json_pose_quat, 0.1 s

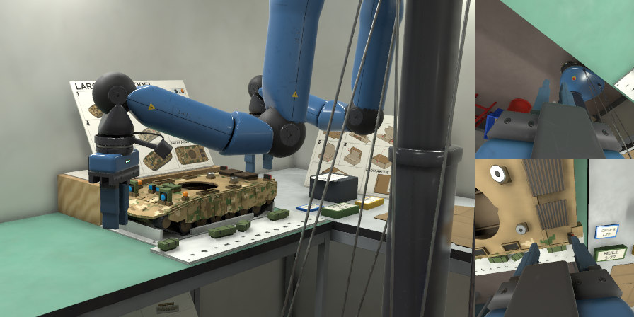R 424 -230 137, 0 0 -100, -14 -99 0, 66. L 276 482 154, 0 0 -100, 28 -96 0, 22. Base. Camera -486 1229 444, 55 -82 -16, -83 -56 3
{"right": {"position": [0.424, -0.230, 0.137], "rotation": [0.001, 0.998, -0.070, 0.001], "gripper": 0.066}, "left": {"position": [0.276, 0.482, 0.154], "rotation": [0.001, -0.990, -0.141, -0.002], "gripper": 0.022}, "base": [0.000, 0.000, 0.000]}

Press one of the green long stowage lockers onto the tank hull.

{"right": {"position": [0.375, -0.218, 0.115], "rotation": [0.001, 0.998, -0.070, -0.001], "gripper": 0.082}, "left": {"position": [0.276, 0.482, 0.155]}}
